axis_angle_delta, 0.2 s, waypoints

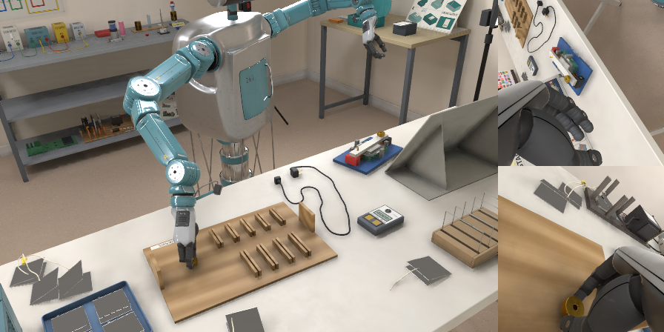R 357 -745 25, 0 0 -100, 45 -89 0, 10, tips 15 29 124, 16 65 125, 6 44 69. L 496 368 271, 61 29 -73, 0 93 36, 22, tips 15 -28 124, 24 -65 125, 7 -66 125. Base. Camera 959 -1382 785, -47 73 -50, 86 51 -6

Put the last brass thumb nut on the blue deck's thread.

right position: 0.0 0.0 0.0; gripper: 0.0; thumb: 0.1 1.4 -0.4; index: 0.2 -1.4 -0.4; middle: 0.0 0.0 -0.3
left position: 0.0 0.0 0.0; gripper: 2.2; thumb: 0.0 0.0 0.0; index: 0.0 0.1 0.0; middle: 0.0 0.1 0.0
